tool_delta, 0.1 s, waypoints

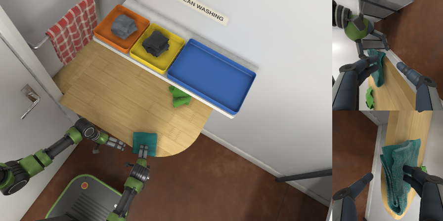R 20 1290 250, 10 61 78, 7 -79 61, 65, tips 0 -41 146, 12 41 146, -12 41 147. L -104 1260 270, 84 47 -27, -44 88 14, 39, tips 0 29 145, 12 -28 147, -12 -28 147. Base. Camera 1284, 11 93 36, 99 -11 0

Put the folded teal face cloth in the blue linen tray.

R508497496499497502499t500499500i500499500m500499500 L500500501500500500501t500500500i500500500m500500500 B500500500
